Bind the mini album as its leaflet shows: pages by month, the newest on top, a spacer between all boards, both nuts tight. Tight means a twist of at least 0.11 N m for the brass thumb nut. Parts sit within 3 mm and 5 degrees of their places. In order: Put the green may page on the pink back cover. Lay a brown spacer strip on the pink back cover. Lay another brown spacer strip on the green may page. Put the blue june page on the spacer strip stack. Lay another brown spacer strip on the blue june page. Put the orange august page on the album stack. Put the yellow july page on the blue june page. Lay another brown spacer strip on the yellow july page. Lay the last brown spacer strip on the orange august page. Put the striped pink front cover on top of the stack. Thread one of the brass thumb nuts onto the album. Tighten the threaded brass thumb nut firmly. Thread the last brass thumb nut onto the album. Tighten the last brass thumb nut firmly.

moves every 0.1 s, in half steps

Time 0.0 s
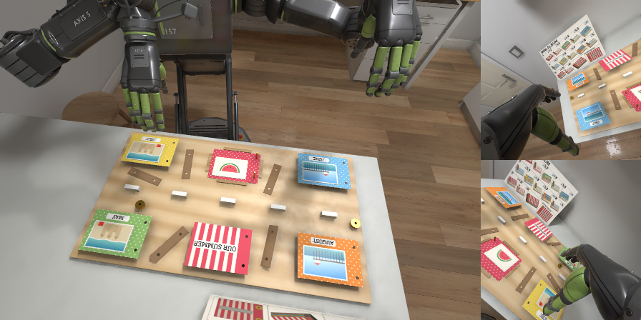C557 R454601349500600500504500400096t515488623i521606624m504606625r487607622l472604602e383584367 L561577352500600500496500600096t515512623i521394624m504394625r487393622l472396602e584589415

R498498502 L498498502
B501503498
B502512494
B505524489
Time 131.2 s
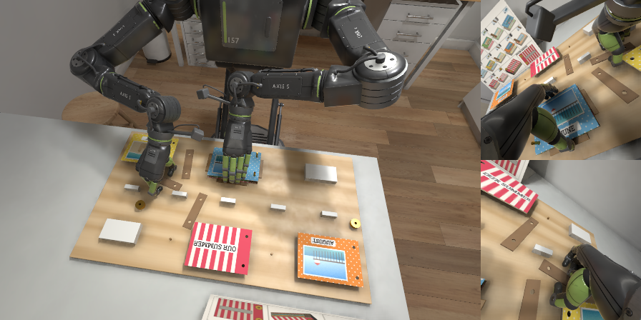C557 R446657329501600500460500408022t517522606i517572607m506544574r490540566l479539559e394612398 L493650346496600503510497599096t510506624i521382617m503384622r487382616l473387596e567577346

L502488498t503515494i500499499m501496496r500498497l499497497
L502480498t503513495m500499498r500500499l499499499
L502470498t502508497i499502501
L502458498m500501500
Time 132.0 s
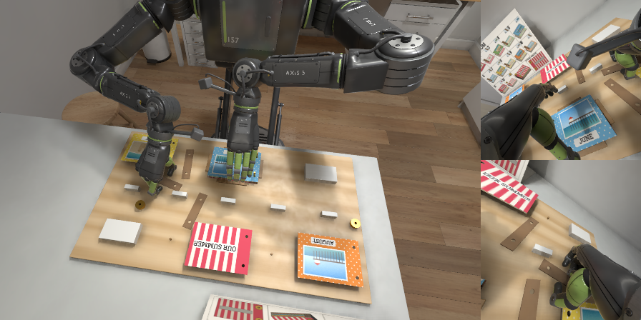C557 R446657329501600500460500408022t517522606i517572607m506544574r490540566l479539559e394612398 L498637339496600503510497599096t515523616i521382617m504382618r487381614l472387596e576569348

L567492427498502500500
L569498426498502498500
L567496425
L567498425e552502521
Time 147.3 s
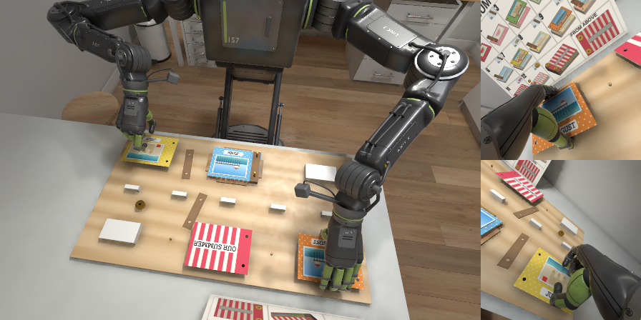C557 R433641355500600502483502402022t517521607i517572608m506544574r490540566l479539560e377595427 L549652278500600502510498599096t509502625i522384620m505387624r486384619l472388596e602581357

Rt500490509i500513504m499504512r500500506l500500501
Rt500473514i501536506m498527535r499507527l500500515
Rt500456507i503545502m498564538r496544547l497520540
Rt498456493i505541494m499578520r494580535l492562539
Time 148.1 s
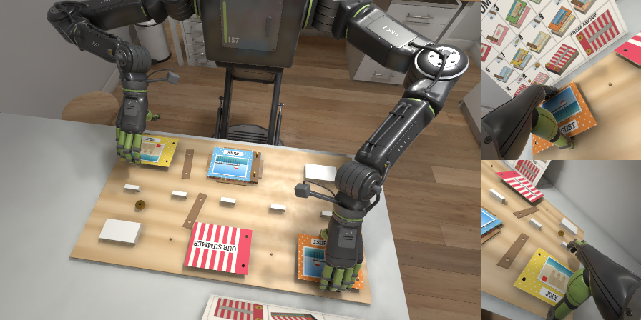C557 R433642356500600502483502402096t515464607i521629607m504628609r487625608l471619591e377595427 L549652278500600502510498599096t509502625i522384620m505387624r486384619l472388596e602581357

R500506502t501507506i500489509m500490509r501492508l502495505
R500518504498502498500t500512509m500489509r500490509
R500526504t500512509i500488509m500488509r500489509
R500526502500502500500t500509506i500495504l500497502
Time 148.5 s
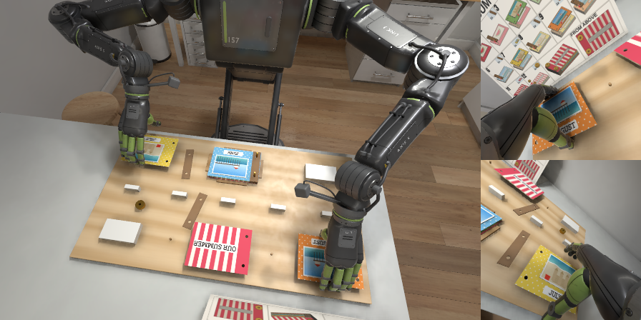C557 R432646356500600501482501402096t515476616i521617617m504617619r488617616l472613596e377596429 L549652278500600502510498599096t509502625i522384620m505387624r486384619l472388596e602581357

R500526502t500503503i500501500m500501500
R500522502t500497498i500499501m500499500
R500518502t500494496i500497501m500499501
R502514502t500499499i500497502
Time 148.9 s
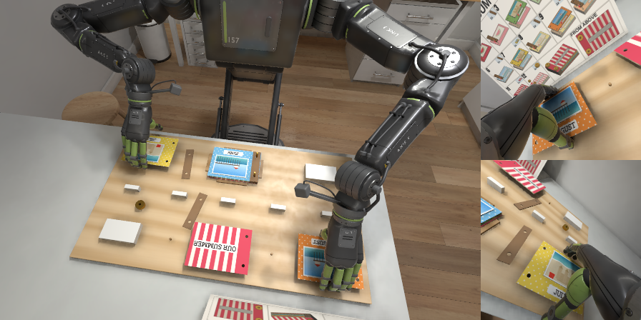C557 R432651356500600502481502402096t515474615i521615618m504616620r488616617l473609599e378598428 L549652278500600502510498599096t509502625i522384620m505387624r486384619l472388596e602581357

R502510502t500504502
R500504502
R500500502t500503501i500498501m500499500
Ri500499500
hold
Rt502502502i501498502m500498502r499498502
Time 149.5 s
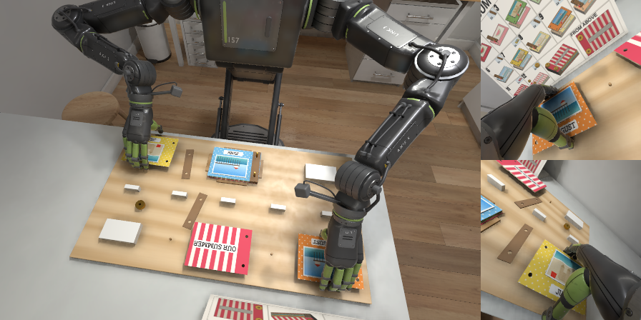C557 R433652356500600502481502402096t515479618i521614619m504615620r488616617l473609599e378598429 L549652278500600502510498599096t509502625i522384620m505387624r486384619l472388596e602581357

Rt501508504i501498502
Rt498508503
Rt495506502i500498501m500498502r500498501
Rt494511503i500498501m500498502r500499501
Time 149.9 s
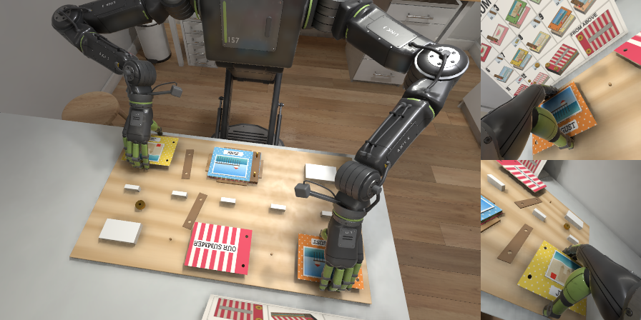C557 R433652356500600502481502402096t514487621i522612621m504613622r487614619l473609599e378598429 L549652278500600502510498599096t509502625i522384620m505387624r486384619l472388596e602581357

Rt494511503i500498501
Rt496510502i500498501m500499501
Rt497511502r500501500
Rt497511502
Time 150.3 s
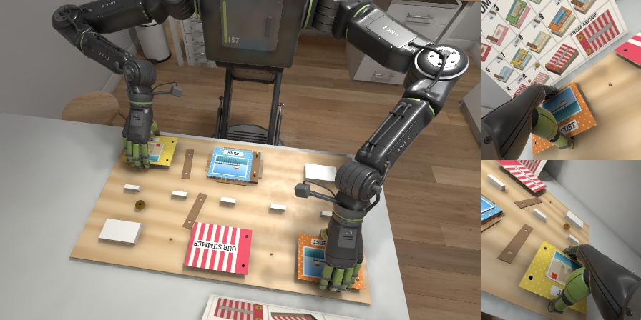C557 R433652356500600502481502402096t508495624i522613621m504611624r487614619l473610599e378598428 L549652278500600502510498599096t509502625i522384620m505387624r486384619l472388596e602581357

Ri499498501
Rt500510502m500500501r500499500
Rt502510502i499498501m500499501r500497501
Ri500498501
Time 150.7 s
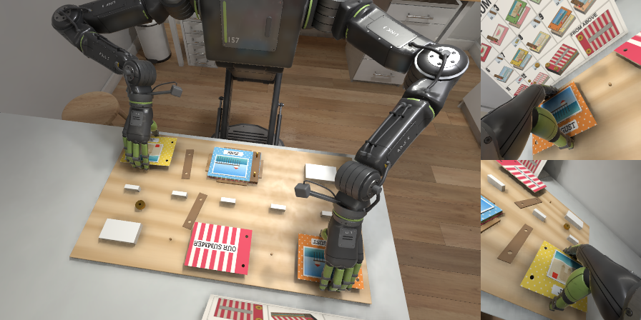C557 R433652356500600502481502402096t506497624i521615620m504612625r487615619l473610598e378598428 L549652278500600502510498599096t509502625i522384620m505387624r486384619l472388596e602581357

R500494500
R500484502e498488498
R502472502
R502462502
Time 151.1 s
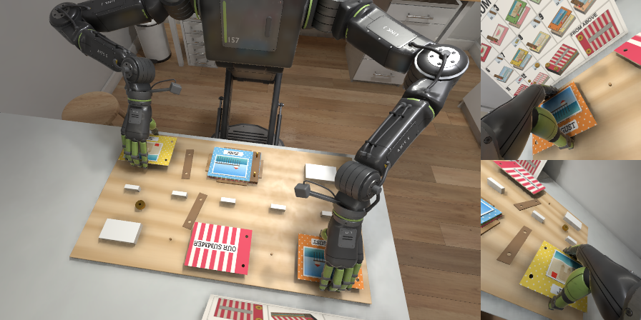C557 R432649356500600502481502402096t508498625i522616620m504612625r487615619l473610598e377596428 L549652278500600502510498599096t509502625i522384620m505387624r486384619l472388596e602581357

R508456499
R518452498
R540456494
R559468492
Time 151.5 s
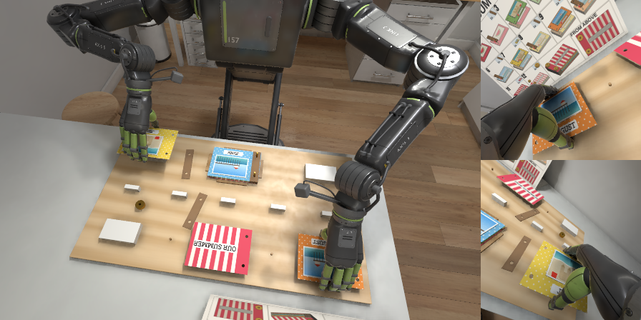C557 R437640355500600502481502402096t508498625i522616620m504612625r487615619l472610598e378596423 L548652278500600502510498599096t509502625i522384620m505387624r486384619l472388596e602581357

R577480488
R589490487e548534397
R595496484e563528391
R597498484
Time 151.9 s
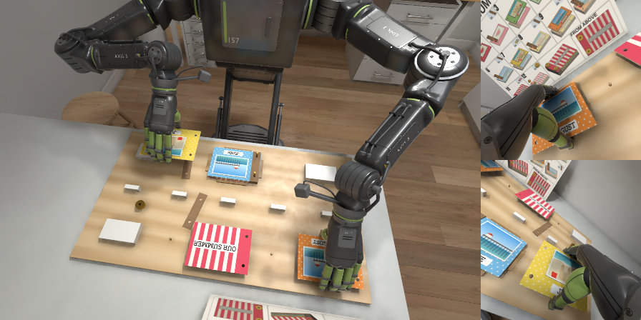C557 R456637352500600502481502402096t508498625i522615620m504612625r487615619l472610598e389603401 L549652278500600502510498599096t509502625i522384620m505387625r486384619l472388596e602581357

R599498486
R601498485e587508409
R597498486e578478417
R589498487e573450426
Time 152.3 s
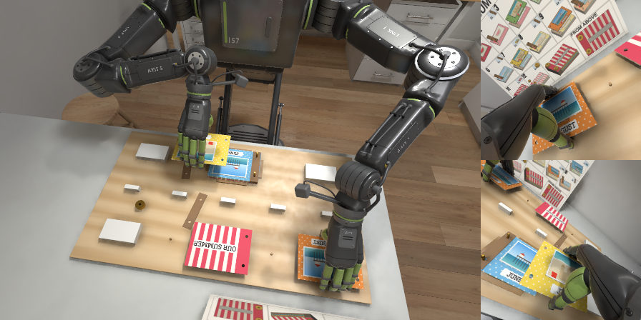C557 R478638348500600502481502402096t508498625i522615620m504612625r487615619l472610598e408605380 L549652278500600502510498599096t509502625i522384620m505387625r486384619l472388596e602581357

R581500490e568446439
R569506491e562456453
R557514492e553480468
R544522495e540506482
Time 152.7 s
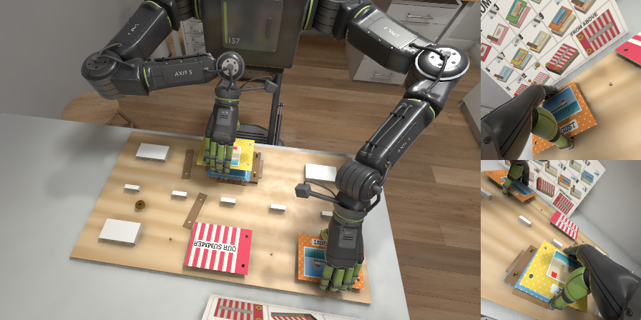C557 R494639345500600502481502402096t508498625i522615620m504612625r487615619l472611598e422596369 L549652278500600502510498599096t510502625i522384620m505387625r486384619l472388596e603581357

R528526497e527520493
R512526499e510518499
R502520502
hold
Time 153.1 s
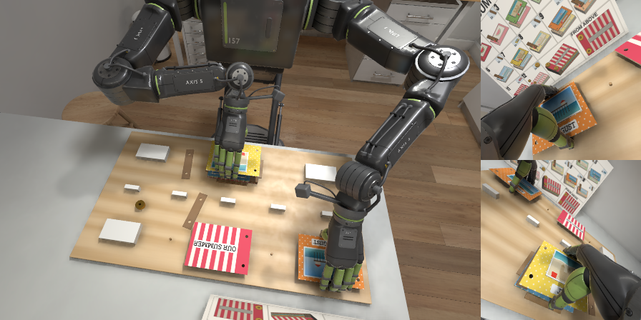C557 R498645344500600502481502402096t508498625i522615620m504612625r487615619l472611598e426599368 L549652278500600502510498599096t510502625i522384620m505387625r486384619l472388596e603581357

hold
hold
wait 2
R496498502
hold
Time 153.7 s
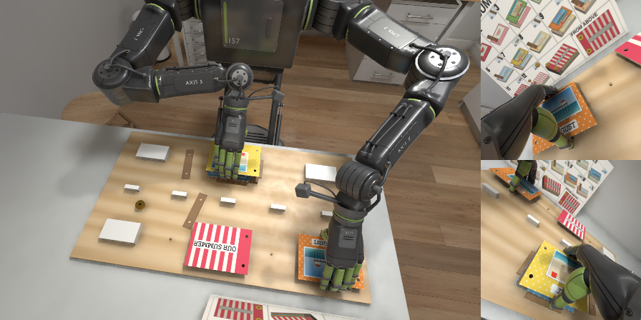C557 R498645345500600502481502402096t508498625i522615620m504612625r487615619l472611598e426599368 L549652278500600502510498599096t510502625i522384620m505387625r486384619l472388596e603581357

R496498502
hold
hold
R502500502498504496500
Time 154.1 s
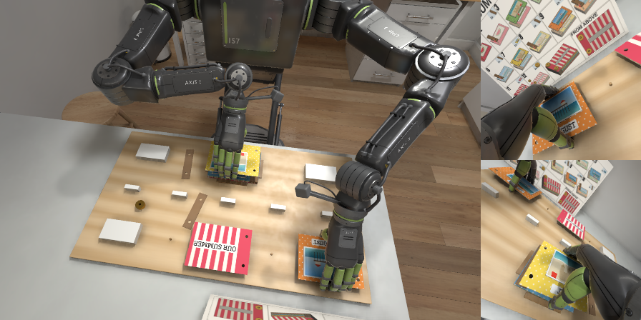C557 R497645345500600502481502402096t508498625i522615620m504612625r487615619l472611597e425599369 L549652278500600502510498599096t510502625i522384620m505387625r486384619l472388596e603581357

R504502502495506492500
R502504502495504492500
R498504502
R498502502500500500500
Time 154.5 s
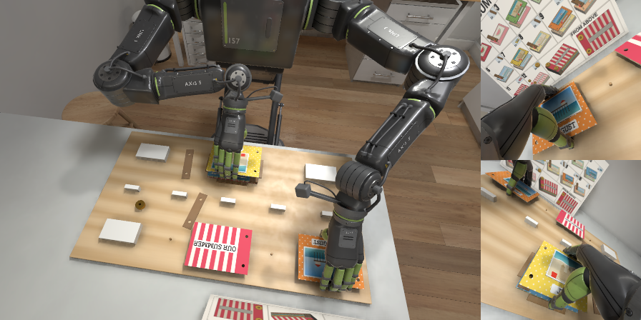C557 R498646344505600499478500402096t508498625i522615620m504612625r487615619l472611597e425601369 L549652278500600502510498599096t510502625i522384620m505387625r486384619l472388596e603581357

hold
hold
hold
R498500502
R498502502500502498500
